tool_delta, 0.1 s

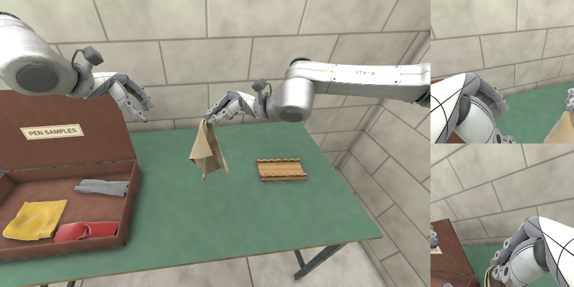R -14 329 454, -81 58 -10, -13 0 99, 0, tips 17 40 135, 26 53 136, 7 53 135, -11 47 60. L -186 282 424, 52 85 6, 13 -1 -99, 40, tips 14 -22 134, 25 -78 135, 7 -79 135, -11 -44 71. Base. Camera 1511, 0 69 73, 100 0 0

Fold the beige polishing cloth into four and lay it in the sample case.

R507503496500502500500t502520492i497490496m498493496r500499500 L510498497501501500499t500500500i500500500m500500500r500500500 B500500500
